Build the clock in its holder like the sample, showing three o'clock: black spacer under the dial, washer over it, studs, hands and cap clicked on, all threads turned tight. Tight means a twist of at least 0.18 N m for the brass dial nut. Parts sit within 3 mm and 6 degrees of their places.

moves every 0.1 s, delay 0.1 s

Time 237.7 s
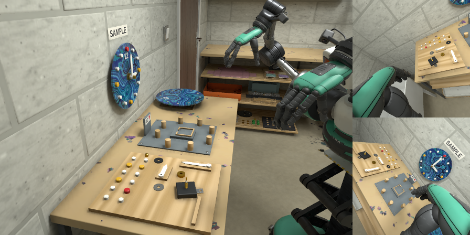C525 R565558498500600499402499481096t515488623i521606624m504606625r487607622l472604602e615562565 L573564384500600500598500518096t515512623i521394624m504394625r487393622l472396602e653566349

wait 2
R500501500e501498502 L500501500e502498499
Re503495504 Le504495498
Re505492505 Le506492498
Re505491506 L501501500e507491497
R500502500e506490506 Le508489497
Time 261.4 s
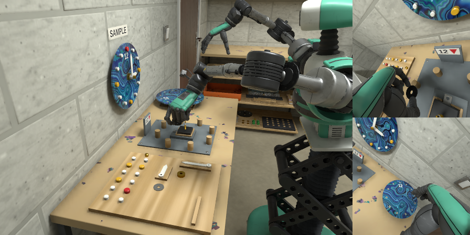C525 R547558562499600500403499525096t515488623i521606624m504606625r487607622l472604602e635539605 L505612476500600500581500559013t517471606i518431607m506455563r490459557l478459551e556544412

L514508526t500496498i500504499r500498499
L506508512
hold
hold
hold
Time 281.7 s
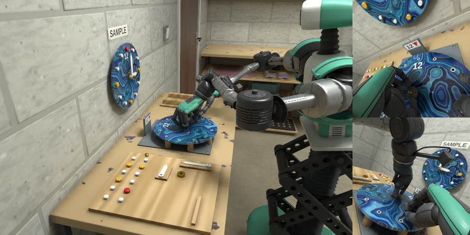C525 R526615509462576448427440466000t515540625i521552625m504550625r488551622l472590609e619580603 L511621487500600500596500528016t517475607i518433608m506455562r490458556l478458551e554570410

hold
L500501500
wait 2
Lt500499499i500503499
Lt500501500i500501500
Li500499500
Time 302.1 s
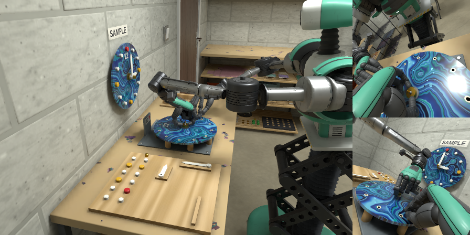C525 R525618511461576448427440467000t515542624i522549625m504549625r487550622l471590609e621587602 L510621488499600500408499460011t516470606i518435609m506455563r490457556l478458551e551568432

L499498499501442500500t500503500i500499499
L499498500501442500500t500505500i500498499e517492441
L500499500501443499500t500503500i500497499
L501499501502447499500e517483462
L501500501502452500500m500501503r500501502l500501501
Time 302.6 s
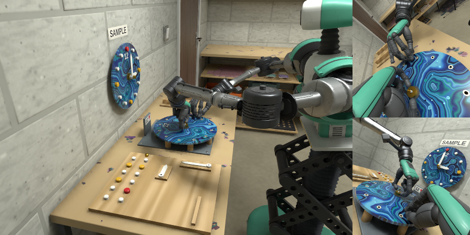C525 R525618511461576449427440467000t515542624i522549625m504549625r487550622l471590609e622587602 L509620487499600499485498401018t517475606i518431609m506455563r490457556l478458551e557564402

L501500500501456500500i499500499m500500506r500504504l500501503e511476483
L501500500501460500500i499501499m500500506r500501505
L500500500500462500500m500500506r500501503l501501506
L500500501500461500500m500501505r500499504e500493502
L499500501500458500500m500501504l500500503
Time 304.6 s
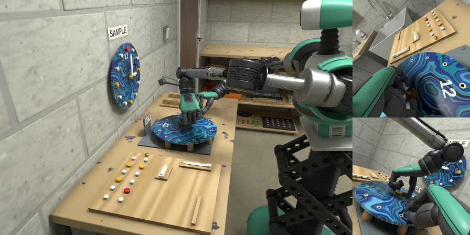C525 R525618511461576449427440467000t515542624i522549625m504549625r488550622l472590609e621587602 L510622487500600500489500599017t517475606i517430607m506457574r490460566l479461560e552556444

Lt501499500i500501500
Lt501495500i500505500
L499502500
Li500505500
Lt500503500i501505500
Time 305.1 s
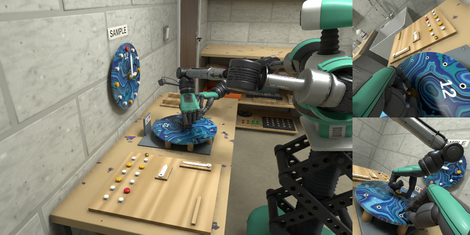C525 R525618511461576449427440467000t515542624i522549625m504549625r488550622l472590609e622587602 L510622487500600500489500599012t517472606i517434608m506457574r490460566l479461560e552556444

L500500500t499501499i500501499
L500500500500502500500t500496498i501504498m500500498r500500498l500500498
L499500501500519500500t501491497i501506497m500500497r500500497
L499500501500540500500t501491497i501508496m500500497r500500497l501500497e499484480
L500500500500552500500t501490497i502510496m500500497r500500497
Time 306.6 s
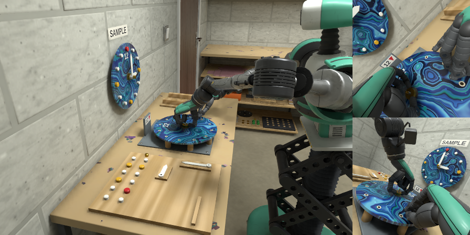C525 R525618511461576449427440467000t515542624i522549625m504549625r488550622l472590609e622587602 L511622487500600499587500451010t518471607i518436608m507456564r490459556l479460552e560546401

L498502499500538499500
L498501499500536499500
L498501499500535499500e497528495
L497502499501537498500
L498501499501539498500
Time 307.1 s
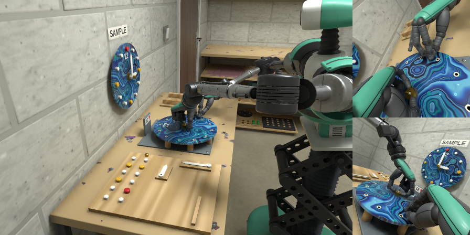C525 R525618511461576449427440467000t515542624i522549625m504549625r488550622l472590609e622587602 L510622487499600499536499407011t518471607i518436608m506455563r490457556l478459551e561553395

L498501499501542498500
L498501499500548498500
L498501500500554498500
L498501500500556498500e483510555
L498501500500556498500
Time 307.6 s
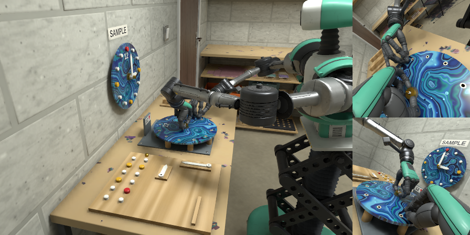C525 R525618511461576449427440467000t515542624i522549625m504549625r488550622l472590609e621587602 L510622488499600499452499412011t519471607i518436608m506455563r490457556l478459551e555565407

L499501500500557498500
L500501500500551498500
L501501501500531498500
L500501501499511498500
L500501500
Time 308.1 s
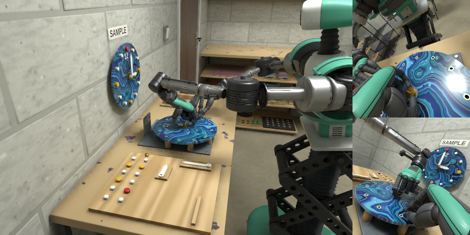C525 R525618511461576448427440467000t515542624i522549625m504549625r488550622l472590609e621587602 L510622488499600501404499472011t518471606i518435608m506455563r490457556l478459551e551567435

hold
hold
L500499500t500494497i501508496
L500498500500497499500t500498499i500502499e500496496
L498497500500478500500t500501500i500499500e500495473
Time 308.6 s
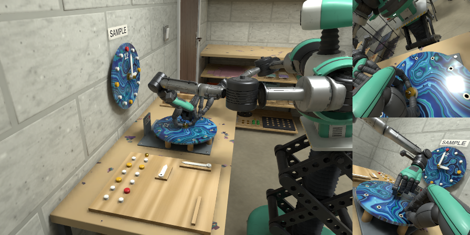C525 R525618511461576449427440467000t515542624i522549625m504549625r488550622l472590609e622587602 L510622488500600500404500472011t518471607i518436608m506455563r490457556l478459551e551568436

L497496499500456501500i500498500
L498496498500445500500t500502500i500498500e506496435
L499498498501443500500t500503500i500498500e512494435
L500499500501443500500t500504500i500497500
L500500500501444500500e519488449
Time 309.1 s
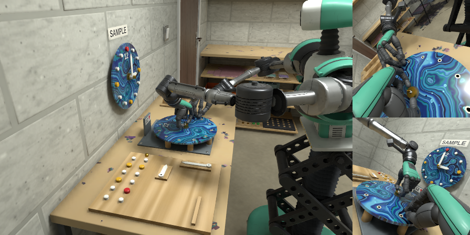C525 R525618511461576449427440467000t515542624i522549625m504549625r488550622l472590609e622587602 L509621487499600499456499410016t518474606i518432608m506455563r490457556l478459551e553565412

L500499500501448501500m500501502r500501502l500501501
L501499500501453501500t499500500i499500499m500501506r500502504l500501503e514473476
L501499501501457501500r500501503
L500499500501460500500m500500506r500501506l501501505
L500500501501463500500m500500506e504476501
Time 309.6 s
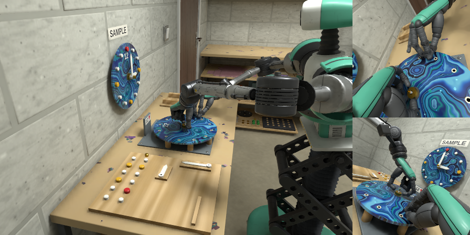C525 R525618511461576449427440467000t515542624i522549625m504549625r488550622l472590609e621587602 L510621487499600499541500409018t517476606i517430607m506456568r490459559l478460554e561554395

L500500501500463500500r500500504l500500503e501475510
L500500501500461500500r500500502l500500502
L500500500500460501500m500500501r500500502
L499499500500456501500e492492522
L499499500500449501500r500501501l501500501
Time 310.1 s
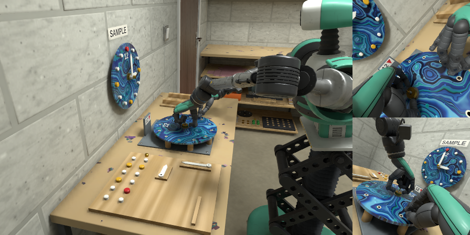C525 R525618511461576449427440467000t515542624i522549625m504549625r488550622l472590609e621587602 L511621487500600500590500456018t517476606i517430607m506456574r490459565l478461559e561544399

L499500501500445500500e487492543
L500501502500443500500
L500500501500443500500e489500552
L500500501499443500500
L500500501499443499500
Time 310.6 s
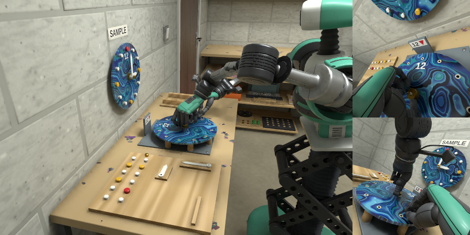C525 R525618511461576449427440467000t515542624i522549625m504549625r488550622l472590609e621587602 L510621487499600501585500552018t517476606i517430607m506456574r490460566l479461559e555542420

L501501501500443499500e495517544
L501502501500443499500
L500504500500444499500
L500505499499457499500
L500503500499479499500
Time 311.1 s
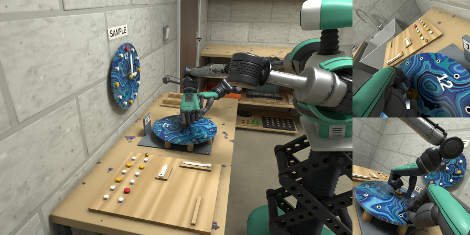C525 R525618511461576449427440467000t515542624i522549625m504549625r488550622l472590609e621587602 L510621487500600500500500600018t517476606i517430607m506456574r490460566l479461559e553552442

L500501500500494500500
L500500500
hold
Lt500495500i500505500
L499501500
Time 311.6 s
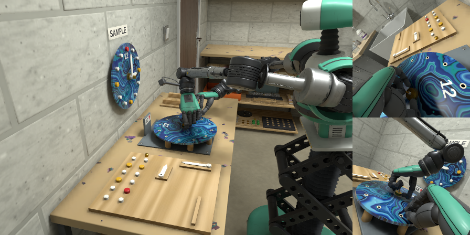C525 R525618511461576449427440467000t515542624i522549625m504549625r488550622l472590609e621587602 L510622487500600500489500599017t517475606i517430607m506456574r490460566l479461559e553555445

Li501505500
Lt500503500i500505500
L500501499t500501499i500501499
Lt501496498i501504498m500500498r500499498l500500499
L500500501500513500500t501490497i501506497m500500497r500500497l500500497e500493495
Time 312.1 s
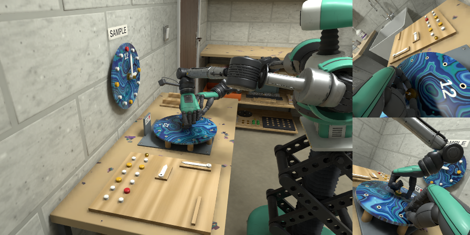C525 R525618511461576449427440467000t515542624i522549625m504549625r488550622l472590609e621587602 L510622487500600500489500599013t517474606i518436607m507456574r490460566l479461559e553555445

L500500502500534500500t501490497i501507497m500500497r500500497
L500500500500550500500t500493498i501507498m500500497r500500497l501500497e501477472
L500500500500556500500t500494498i501507498m500500497r500500497
L500501500500556500500t500493497i501508497m500500497r500500497l501499498
L500501499500556500500t500492496m500500497r500500497l500500498e505485457
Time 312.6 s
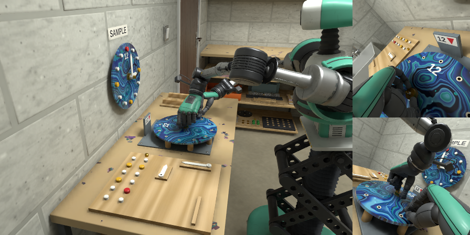C525 R525618511461576449427440467000t515542624i522549625m504549625r488550622l472590609e622587602 L510622487499600500559500581011t518472607i518436608m507456569r490460561l479460555e553547435

L500501499500556499500t500491496i502510495m500500497l500500498
L499501499500555499500t499490496m500500497r500499498l500500498e510494452
L499501499500555500500m500500497l500499498
L499501499500556500500m500499498r499499498e514503453
L499501499500553500500i502511495m500499498r499499499l500499499
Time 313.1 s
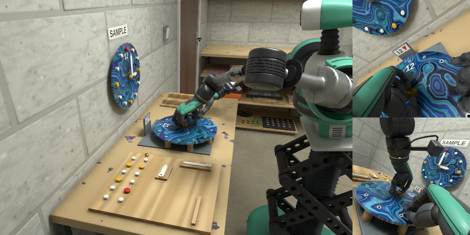C525 R525618511461576449427440467000t515542623i522549625m504549625r488550622l472590609e621587602 L511622487500600499600500491011t518472607i518435608m507456564r491459558l479460552e557543411

L499501499500546499500
L499502499500541498500
L499502499501539499500r500499499e504508488
L498502499501536499500e501518490
L498501499500535499500e497531492
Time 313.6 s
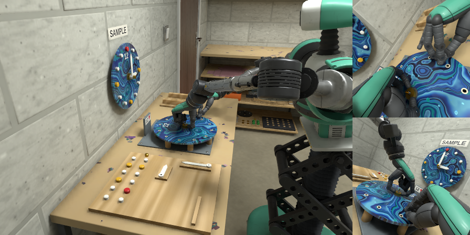C525 R525618511461576449427440467000t515542624i522549625m504549625r488550622l472590609e621587602 L511622487499600499562500421012t517472607i518435608m507455562r490458556l478459551e562546397

L497501499500537499500e495543495
L497501499501541499500e492542505
L498502499501544499500e489537516
L498502499500549498500
L498502499500554498500
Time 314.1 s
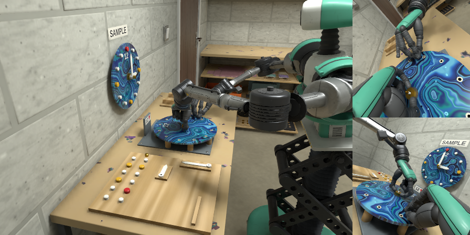C525 R525618511461576449427440467000t515542623i522549625m504549625r488550622l472590609e622587602 L510622488499600500493500400012t518472607i518435608m507455562r490458556l478459551e559564398

L497502499500556498500
L498502500500556498500e486503562
L499502500500556499500
L500501500500553499500e495495565
L500501500499534498500
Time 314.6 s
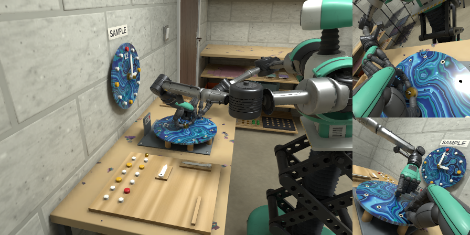C525 R525618511461576449427440467000t515542623i522549625m504549625r488550622l472590609e621587602 L510622488499600501412499453011t518471607i518435608m507455562r490458556l478459551e551569425

hold
hold
hold
L499500500t500494498i501508497r500499500
L499499500500497500500t500498499i500503499
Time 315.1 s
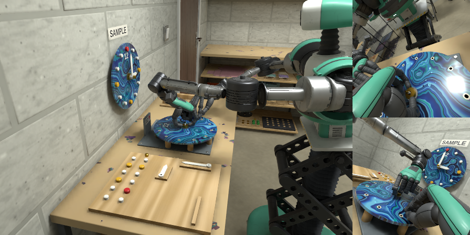C525 R525618511461576449427440467000t515542623i522549625m504549625r488550622l472590609e621587602 L510622488500600500404500472011t517471607i518435608m507455562r490458556l478459551e551568436

L498498500500478501500t500501500i500499500r500501500
L498497500499456501500t500502500r500501500
L498498499500445500500t500503500i500498500e506497437
L499499499501443500500t500503500i500498500
L500499499501443500500t500503500i500497500
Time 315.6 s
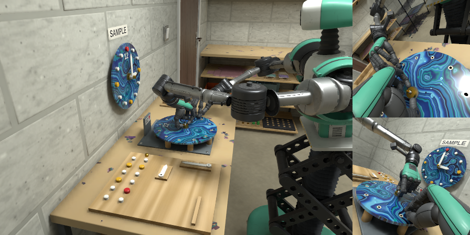C525 R525618511461576449427440467000t515542624i522549625m504549625r488550622l472590609e622587602 L509621488499600499438499422015t517474607i517433608m507455562r490458556l478459551e552567419

L500499500501444500500i500497499e518489449
L500499500501448500500m500500501
L501500500501453501500i499500500m500501505r500502503l501502502e514475474
L501499500501457501500m500501506r500501506l500502505
L500499500501459501500t500499500i500501500m500500506r500501505l500501504
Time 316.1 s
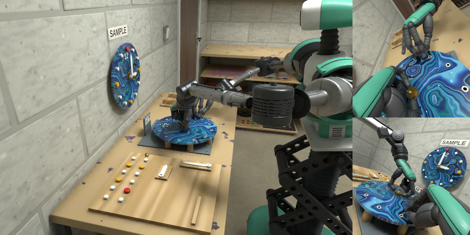C525 R525618511461576449427440467000t515542624i522549625m504549625r488550622l472590609e621587602 L510621487500600499527499404019t517476607i517430608m507456566r490460558l479460553e560560396

L501501500500461500500m500500506l500500502
L500500500500461500500m500501505r500500502l500500502e500493502
L499500500500459500500r500500502
L499499501501456501500m500500502r500500502
L499498501501452501500r500500502l501500502
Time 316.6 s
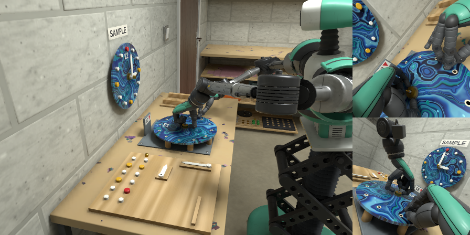C525 R525618511461576449427440467000t515542623i522549625m504549625r488550622l472590609e621587602 L511621487501600500584499446017t517475607i517431608m507457573r490460563l478461557e561553395

L499500501500447501500r500500502
L499500501499444500500e483497545
L500500501499443500500l500500501
L500500501499443500500e488500551
L500501501499443500500
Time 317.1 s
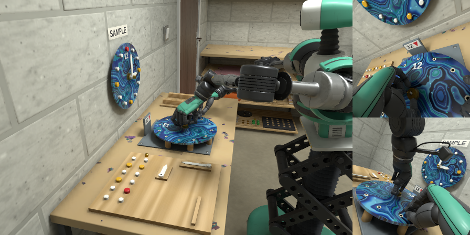C525 R525618511461576449427440467000t515542623i522549625m504549625r488550622l472590609e621587602 L510621487500600501592500539017t517475607i517431608m507456574r490460566l479461559e554552413

L500501501499443499500e494510549
L501502501499443499500e499502549
L501502501499444499500e503496548
L500502500500445500500e503504540
L500503500500462500500
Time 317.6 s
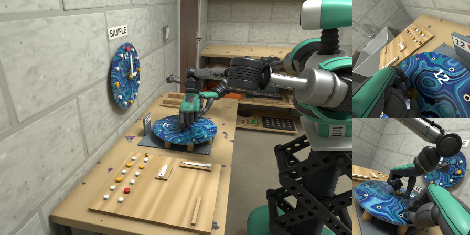C525 R525618511461576449427440467000t515542623i522549625m504549625r488550622l472590609e621587602 L510621487499600500513500599017t517475607i517431608m507456574r490460566l479461559e552553438

hold
L500500499500498499500
hold
L500500500500500500500t500498500i500502500
L499501501t500495500i500505500
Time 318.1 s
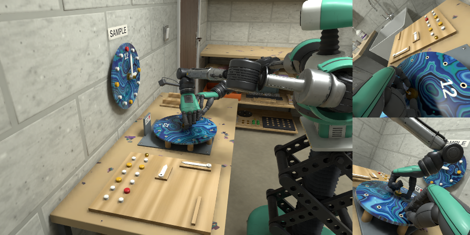C525 R525618511461576449427440467000t515542623i522549625m504549625r488550622l472590609e621587602 L510622487500600500489500599017t517475607i517431608m507456574r490460566l479461559e552556444

hold
L499502500t500501500i501505500
Li501505500
Lt500499499i500502499
L500500500500502500500t501493497i501504497m500500497r500500498l500500498
